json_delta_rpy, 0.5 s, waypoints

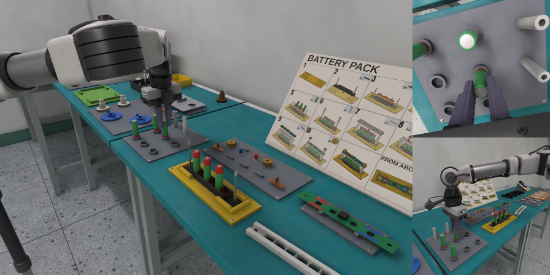R 653 115 57, 0 0 -100, 96 29 0, 17. Base. Camera 506 -689 409, 30 84 -45, 94 -34 -1

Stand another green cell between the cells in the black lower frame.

{"arm": {"position": {"x": 5.2, "y": -37.4, "z": 50.3}, "grip": 0.11}}
